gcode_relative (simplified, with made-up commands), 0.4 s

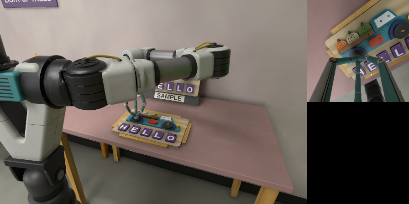R 424 -213 61, 0 0 -100, -97 -26 0, 0, tips 0 -5 199, 4 3 198, -6 4 198. Base. Camera -341 -427 546, 87 14 -47, 15 -99 -1

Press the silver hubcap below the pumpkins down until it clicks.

G91 G1 X31.3 Y17.8 Z21.8 A-0.4 B0.7 C3.8 S12.5
M100 (thumb) 0.0 -18.4 2.7
M100 (index) 17.3 10.2 3.8
M100 (middle) -15.7 9.1 3.5
M100 (base) 0.3 0.0 0.0
